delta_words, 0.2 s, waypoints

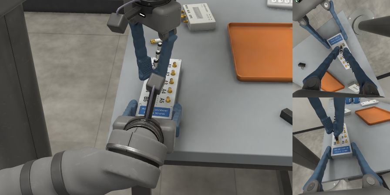R 9 580 671, 13 42 90, 99 0 -15, 69. L 5 520 707, 0 100 0, -69 0 72, 13. Camera 604, -1 63 78, 100 1 0

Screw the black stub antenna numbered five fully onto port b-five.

R right 0 tipaway 0 close 10 L right 0 tipaway 0
